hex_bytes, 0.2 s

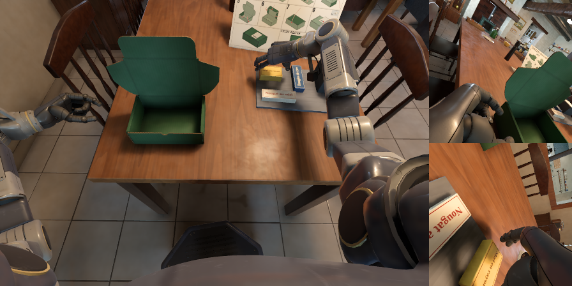R 225 523 632, 5 87 49, -100 1 9, 96, tips 15 -12 123, 23 106 124, 6 106 126, -10 40 66, -21 40 60. L -356 463 372, 95 31 0, 0 0 -100, 24, tips 15 -20 124, 15 -73 125, 7 -44 74, -10 -40 66, -22 -39 60. Base. Head -9 60. Camera 1338, 0 87 49, 100 0 0

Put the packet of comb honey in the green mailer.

87B8028DD800800800000800800800800800800800800800800800800800800800800800800800800800C12800800800800800800800800800800800800800800800800800800800800
